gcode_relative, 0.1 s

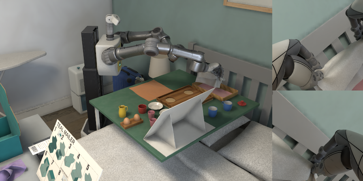R 901 -303 162, 56 16 -81, 73 37 58, 0, tips 17 44 136, 27 56 136, 6 52 135, -11 51 132. L 787 -175 171, 40 5 -92, -87 -29 -40, 0, tips 19 -52 131, 22 -65 136, 6 -58 134, -11 -56 132. Base. Camera 449 -2114 978, -8 88 -47, 100 8 -1

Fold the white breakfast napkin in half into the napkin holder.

T1 G91 G1 X-8.3 Y5.1 Z1.0 A1.6 B0.0 C-1.2 S0.0
T2 G91 G1 X-7.9 Y5.4 Z4.7 A1.2 B-0.2 C-0.2 S0.0
